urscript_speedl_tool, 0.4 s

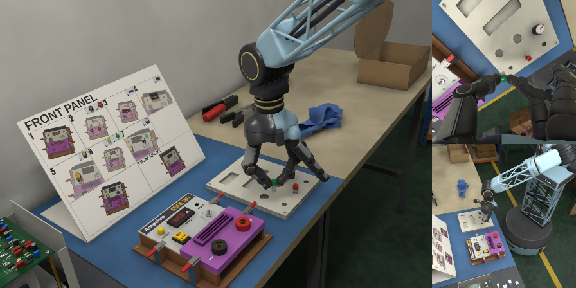R 92 531 781, 5 100 1, 98 -5 20, 9, tips 0 -17 175, 30 103 172, 0 15 178, -30 106 172. Camera 621, -4 48 87, 100 7 0

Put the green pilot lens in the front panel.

speedl(in_tool([0.019, -0.211, -0.025, 0.00, 0.00, 0.00]), a=5)
rq_move(255)
set_thumb([0.000, 0.000, 0.000])
set_index([0.000, -0.010, 0.004])
set_middle([0.000, 0.000, 0.000])
set_ring([0.000, 0.000, 0.000])
